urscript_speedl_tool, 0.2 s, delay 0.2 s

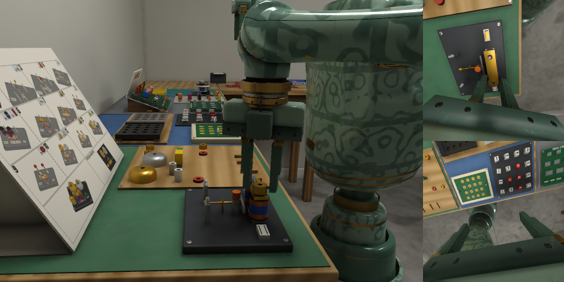R 91 -37 1145, 0 100 0, -6 0 100, 110. L 77 194 473, 0 100 0, 95 0 -30, 29. Base. Camera 266, 0 27 96, 100 -1 0

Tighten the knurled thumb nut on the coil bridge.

speedl(in_tool([0.000, 0.000, 0.000, 0.00, 0.00, 0.00]), a=5) # right
rq_move(0) # right
speedl(in_tool([0.000, 0.000, -0.002, 0.03, 0.02, -2.07]), a=5) # left
rq_move(189) # left
set_base([0.000, 0.000, 0.00])
